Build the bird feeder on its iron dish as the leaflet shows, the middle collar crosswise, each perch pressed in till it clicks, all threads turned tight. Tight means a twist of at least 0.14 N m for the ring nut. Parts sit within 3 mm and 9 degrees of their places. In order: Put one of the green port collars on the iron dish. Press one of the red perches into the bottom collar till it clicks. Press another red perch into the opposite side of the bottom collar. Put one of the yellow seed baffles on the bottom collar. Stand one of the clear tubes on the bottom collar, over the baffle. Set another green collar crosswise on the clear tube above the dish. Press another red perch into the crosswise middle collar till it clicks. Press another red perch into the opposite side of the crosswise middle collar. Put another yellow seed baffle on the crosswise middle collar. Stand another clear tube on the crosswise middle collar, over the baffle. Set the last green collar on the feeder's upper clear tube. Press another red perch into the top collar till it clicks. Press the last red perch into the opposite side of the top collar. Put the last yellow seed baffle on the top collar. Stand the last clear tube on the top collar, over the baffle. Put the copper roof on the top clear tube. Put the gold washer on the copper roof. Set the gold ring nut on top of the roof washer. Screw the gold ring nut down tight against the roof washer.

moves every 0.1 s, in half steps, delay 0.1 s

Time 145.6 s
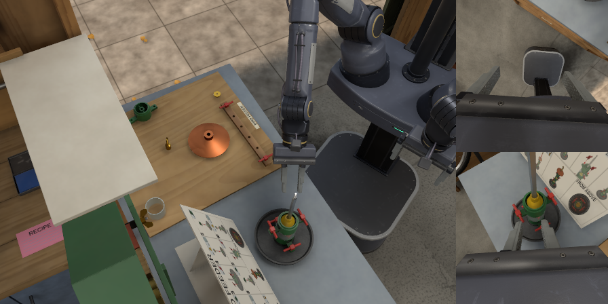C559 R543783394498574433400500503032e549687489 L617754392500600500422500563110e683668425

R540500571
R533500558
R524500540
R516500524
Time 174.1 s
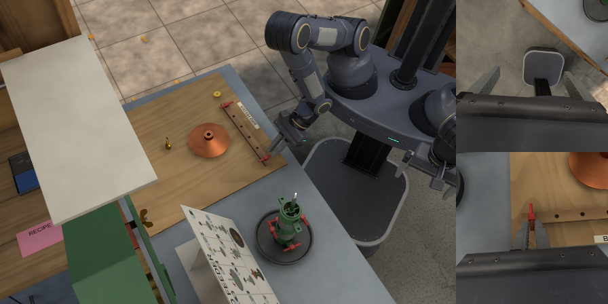C559 R533817442445577467449500586011e535700458 L618754380500600500415500553110e679668421

R492512497
hold
R498502501
hold
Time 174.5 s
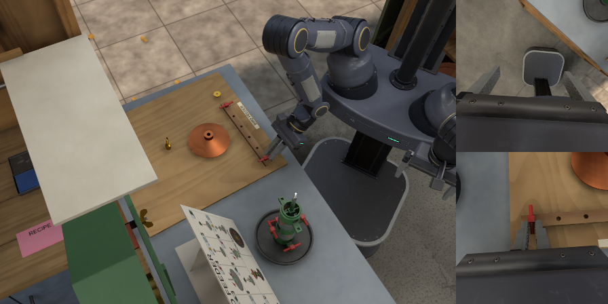C559 R531819441444577467449500586011e534702457 L618754380500600500415500553110e679668421

R501498502500500500489
hold
hold
hold
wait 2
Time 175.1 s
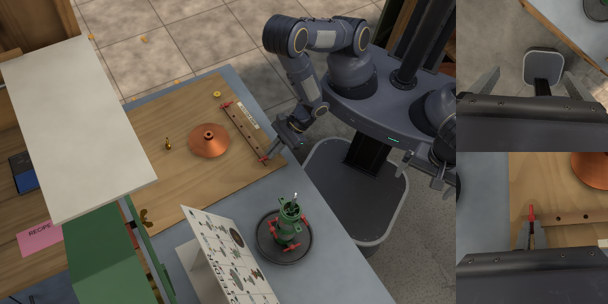C559 R531819441445577467449500586006e534702457 L618754380500600500415500553110e679668421

hold
hold
R501488502
R503472501
R504454500501498497500
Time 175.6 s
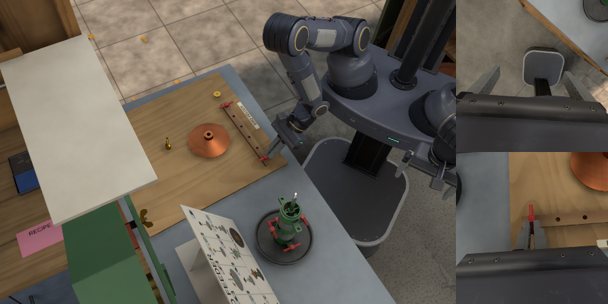C559 R531817441445577467449500586006e534701458 L618754380500600500415500553110e679668421

R504442499502496495500
R509438496508488488500
R517440494513482482500
R522438479514482482500
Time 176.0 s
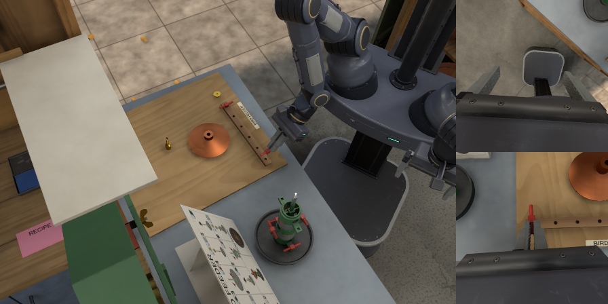C559 R533806441451581468444500583006e541686469 L618754380500600500415500553110e679668421

R523438466513484482500
R525434441508490488500
R522434428502500495500
R519436416499508503500
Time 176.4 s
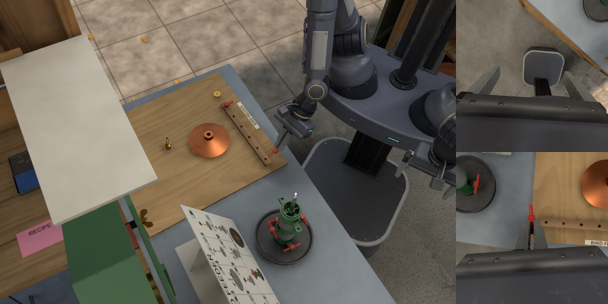C559 R537793431462588470437500578006e556672483 L618754380500600500415500553110e679668421

R515440415494514507500
R512442414493518511500
R512442414492520512500
R511444417492520514500
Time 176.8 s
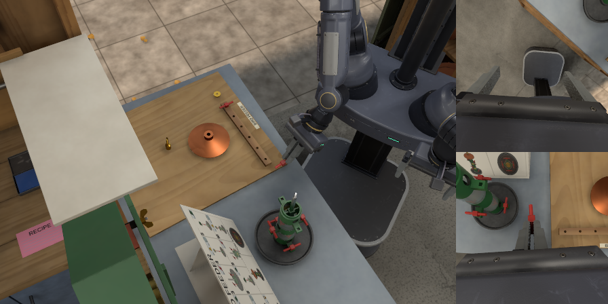C559 R540780413455584471446500584006e563670481 L618754380500600500415500553110e679668421

R509446422492520514500
R503458424493518511500
R497476430493514511500
R486500441497508508500
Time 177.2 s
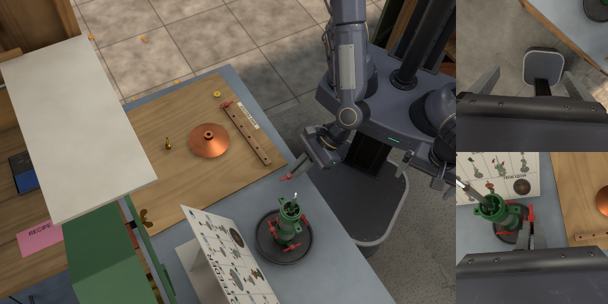C559 R541771396444579474458500591006e567672472 L618754380500600500415500553110e679668421

R479522457498504505500
R477528472
R484522485
R492512495
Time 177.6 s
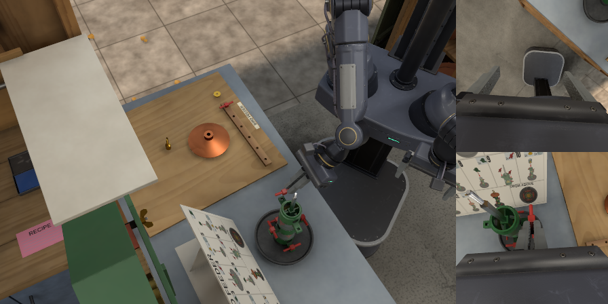C559 R538774387441577475461500592006e569677461 L618754380500600500415500553110e679668421

hold
hold
R502502499
R503506497499500498500
R503512497
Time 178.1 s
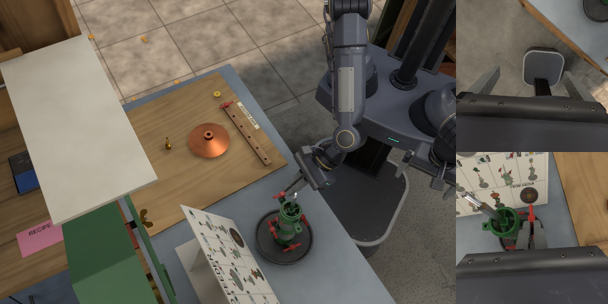C559 R537776387441577475461500592006e568678460 L618754380500600500415500553110e679668421

R502514499
R501516502
R501514502
R501514502
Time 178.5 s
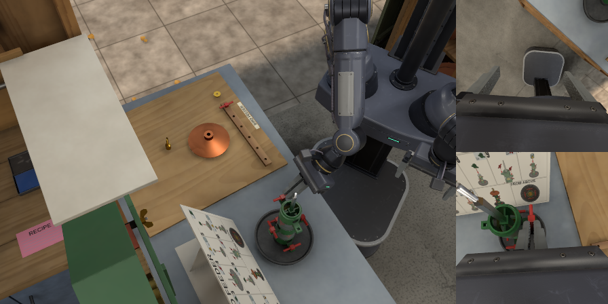C559 R537779386441577475461500592006e568679457 L618754380500600500415500553110e679668421

R501516502
R501516502
R501514502
R501508502
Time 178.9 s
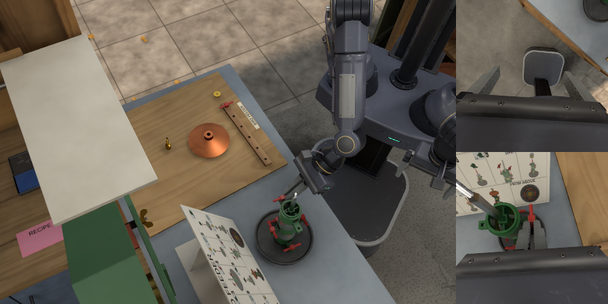C559 R537780386440576474461501592006e569680456 L618754380500600500415500553110e679668421

R501504502
R501498502e503498501
R501496502
R503494501
